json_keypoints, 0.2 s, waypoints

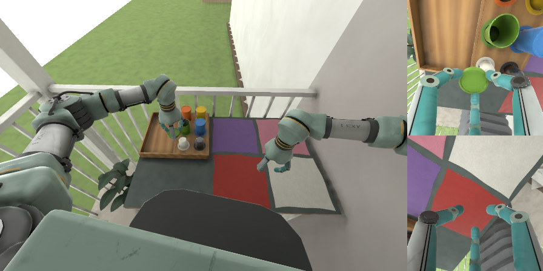R 430 -181 150, 0 0 -100, -99 -15 0, 49, tips 0 -33 147, 28 16 146, -28 17 146. L 521 244 149, -1 0 -100, 77 -64 0, 50, tips 0 31 146, 30 -17 146, -29 -17 146. Base. Head 12 52. Camera 97 15 705, 61 12 -79, 20 -98 0
{"right": {"points": [429.9, -180.6, 269.7, 464.2, -175.3, 149.7, 395.6, -186.0, 149.7], "thumb": [0.0, -32.5, 146.6], "index": [28.3, 16.3, 146.3], "middle": [-28.4, 16.6, 146.3]}, "left": {"points": [521.7, 244.2, 268.7, 548.1, 221.6, 148.6, 493.8, 266.4, 148.8], "thumb": [0.0, 30.6, 146.4], "index": [30.5, -17.3, 146.3], "middle": [-29.1, -17.1, 146.1]}, "base": [0.0, 0.0, 0.000], "head": [0.201, 0.901]}

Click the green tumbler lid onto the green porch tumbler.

{"right": {"points": [429.8, -180.7, 269.7, 464.4, -175.3, 149.7, 395.2, -186.1, 149.7], "thumb": [0.0, -32.7, 146.7], "index": [28.6, 16.6, 146.4], "middle": [-28.7, 16.9, 146.4]}, "left": {"points": [562.6, 235.2, 268.1, 585.1, 218.9, 148.1, 540.4, 251.4, 148.1], "thumb": [0.0, 19.9, 142.9], "index": [16.4, -8.3, 141.3], "middle": [-15.8, -9.9, 141.7]}, "base": [0.0, 0.0, 0.001], "head": [0.203, 0.901]}
